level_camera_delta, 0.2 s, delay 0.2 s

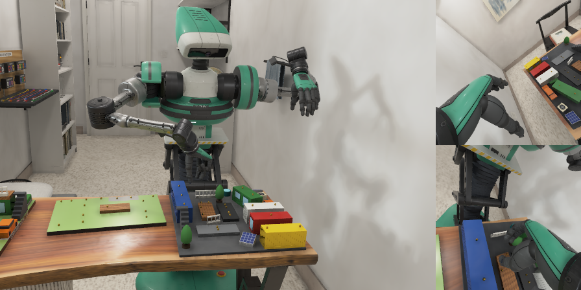R -60 463 1287, -1 100 2, 54 -1 84, 37, tips 15 21 125, 24 73 125, 6 73 125, -10 40 66, -22 39 60. L 308 211 1375, -1 100 0, -18 0 98, 96, tips 15 12 123, 21 -106 124, 4 -106 125, -13 -107 122, -28 -104 102. Base. Camera 1336, 1 25 97, 100 -5 0

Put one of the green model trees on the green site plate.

R584506527499529500499t500500500i500500500m500499500r500500500l501500500 L500500500 B500500500
